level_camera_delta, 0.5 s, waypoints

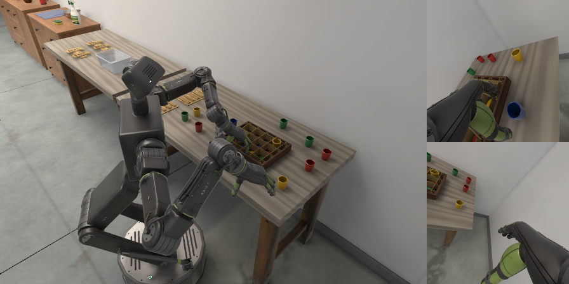R 121 720 664, 0 100 0, 98 0 22, 96, tips 15 -12 123, 21 106 124, 4 106 125, -13 107 122, -28 104 102. L 110 908 1101, 1 100 0, -100 1 3, 77, tips 15 -1 125, 24 -93 126, 6 -92 125, -10 -40 66, -21 -39 59. Base. Camera 1012, 0 62 79, 100 0 0

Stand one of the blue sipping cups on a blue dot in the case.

R500500500 L487510492500500500501t500500500i500500500m500500500r500500499l500500500 B500500500
